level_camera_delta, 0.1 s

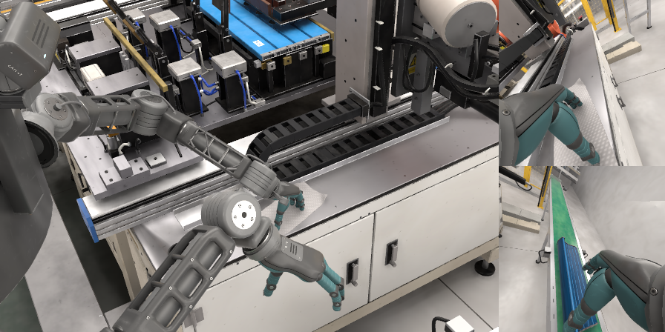R 30 829 688, 0 100 0, 99 0 -11, 96, tips 15 -12 123, 21 106 124, 4 106 125, -13 107 122. L 24 1181 1255, -2 100 -3, -64 -3 -77, 95, tips 15 7 124, 21 -101 125, 4 -105 124, -13 -101 122. Base. Camera 1917, -5 62 78, 100 7 0

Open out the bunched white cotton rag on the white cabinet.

R500500500 L497502498499500501501t500504499i500497499m500496501r500496500 B500500500
